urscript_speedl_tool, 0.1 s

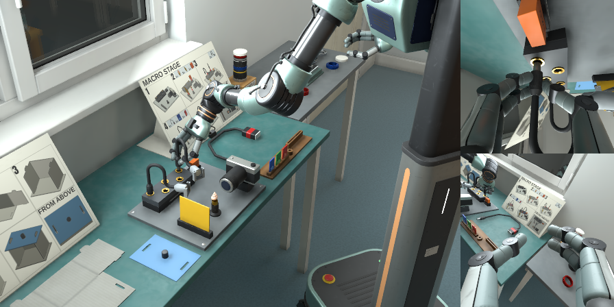R 414 708 1748, -97 24 4, -7 -41 91, 30, tips 0 -24 146, 12 23 146, -12 23 147. L -159 926 1383, -52 75 -39, 61 1 -79, 10, tips 0 14 145, 12 -14 146, -12 -13 146. Base. Camera 1744, 0 55 84, 100 0 0

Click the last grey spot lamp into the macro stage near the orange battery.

speedl(in_tool([0.000, 0.000, 0.000, 0.00, 0.00, 0.00]), a=5) # right
rq_move(195) # right
set_thumb([0.000, 0.000, 0.000]) # right
set_index([0.000, 0.000, 0.000]) # right
set_middle([0.000, 0.000, 0.000]) # right
speedl(in_tool([0.027, 0.008, 0.032, 0.00, 0.00, 0.00]), a=5) # left
rq_move(255) # left
set_thumb([0.000, 0.000, 0.000]) # left
set_index([0.000, 0.000, 0.000]) # left
set_middle([0.000, 0.000, 0.000]) # left
set_base([0.000, 0.000, 0.00])
